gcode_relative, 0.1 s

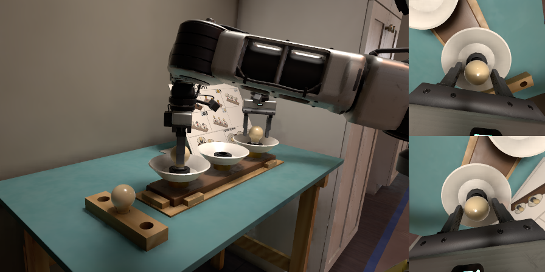R 537 -226 115, 0 0 -100, 79 61 0, 66. L 539 153 115, 0 1 -100, -71 71 1, 66. Base. Camera 10 693 367, 62 -74 -25, -76 -65 6

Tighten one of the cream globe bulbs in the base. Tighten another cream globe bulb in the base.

T1 G91 G1 X0.0 Y0.0 Z0.0 A0.0 B0.0 C6.3 S66.2
T2 G91 G1 X0.0 Y0.0 Z0.0 A0.0 B0.0 C6.3 S65.9
